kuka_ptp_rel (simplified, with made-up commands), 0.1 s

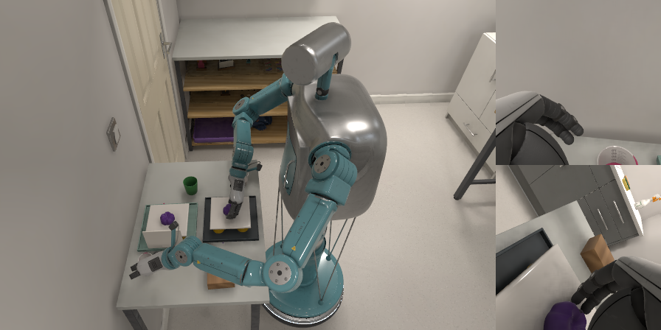R joints 51 22 -84 115 31 -59 -4, 340 57 65, 34 0 -94, 0 100 0, 56, tips 15 10 125, 21 82 126, 4 81 126. L joints 46 49 -53 85 37 -40 82, 611 292 95, 28 -49 -82, -87 -50 0, 67, tips 15 -6 124, 21 -88 125, 4 -88 125. Torso joints 378. Base. Camera 311 892 1118, -3 -71 -70, -100 5 -1

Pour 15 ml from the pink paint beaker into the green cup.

R: GRIP(64.6)
L: GRIP(67.9)
